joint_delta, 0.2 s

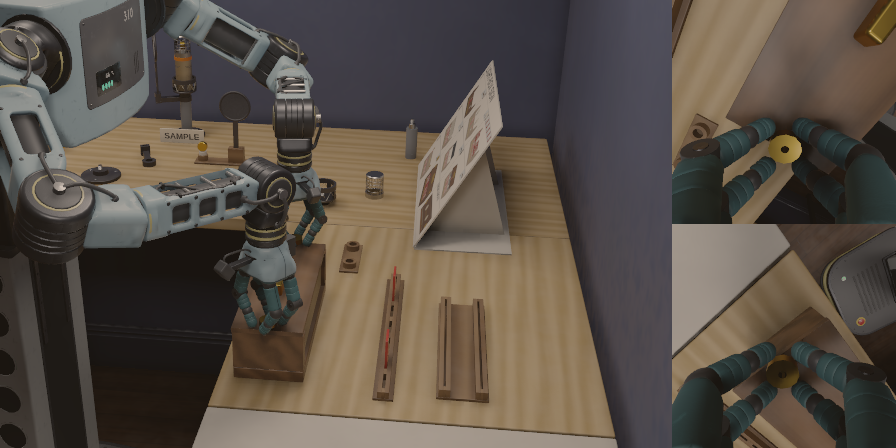R joints 53 47 -72 105 64 -87 -96, 436 -184 110, 0 0 -100, -88 48 0, 11, tips 18 -14 131, 19 14 131, -19 14 131, -19 -13 131. L joints 51 34 -75 110 57 -93 112, 391 89 110, 0 1 -100, -75 -67 0, 13, tips 19 14 131, 19 -15 131, -19 -14 131, -19 14 131. Torso joints 789. Base. Camera 880 -1381 895, -24 86 -44, 96 28 1

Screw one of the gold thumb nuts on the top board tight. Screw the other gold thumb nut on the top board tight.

R531505464498517515142490t500505500i500495500m500495500r500504500 L447485558499465464841489t500494500i500505500m500505500r500495500 B500500500
